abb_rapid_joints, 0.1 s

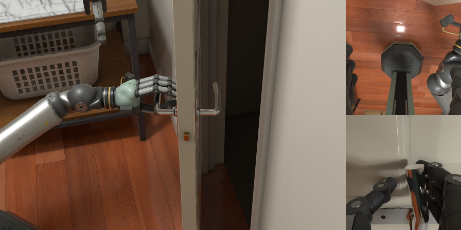R joints 13 7 -33 96 46 -19 -3, 711 -176 1005, 97 -22 -2, 2 3 100, 28, tips 0 -18 149, 23 25 151, 0 28 151, -23 24 150. L joints 129 5 -122 84 -67 42 -104, 559 25 1138, 0 0 -100, 0 -100 0, 126, tips 0 76 145, 23 -74 147, 0 -74 147, -23 -74 147. Torso joints 770. Camera 506 -1315 1974, 13 73 -66, 98 -21 -4
T_ROB_R: MoveAbsJ [12.9,6.6,-33.0,95.9,46.0,-18.9,-3.0], vmax, fine, tool0;
T_ROB_R: g_MoveTo 28.2;
T_ROB_R: Set_thumb [0.0,-18.2,148.5];
T_ROB_R: Set_index [23.0,25.0,151.1];
T_ROB_R: Set_middle [0.0,27.7,151.1];
T_ROB_R: Set_ring [-23.0,24.0,150.4];
T_ROB_L: MoveAbsJ [129.3,5.2,-121.8,84.1,-67.1,41.6,-103.7], vmax, fine, tool0;
T_ROB_L: g_MoveTo 126.1;
T_ROB_L: Set_thumb [0.0,75.8,144.9];
T_ROB_L: Set_index [23.0,-74.1,146.5];
T_ROB_L: Set_middle [0.0,-74.1,146.5];
T_ROB_L: Set_ring [-23.0,-74.1,146.5];
Set_torso [769.6];

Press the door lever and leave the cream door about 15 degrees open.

T_ROB_R: MoveAbsJ [12.4,6.9,-33.6,98.5,47.1,-20.0,-2.5], vmax, fine, tool0;
T_ROB_R: g_MoveTo 126.1;
T_ROB_R: Set_thumb [0.0,-75.1,145.4];
T_ROB_R: Set_index [23.0,67.6,148.7];
T_ROB_R: Set_middle [0.0,76.0,147.4];
T_ROB_R: Set_ring [-23.0,69.4,148.0];
T_ROB_L: MoveAbsJ [129.2,5.2,-121.7,84.2,-67.0,41.4,-103.6], vmax, fine, tool0;
Set_torso [770.5];
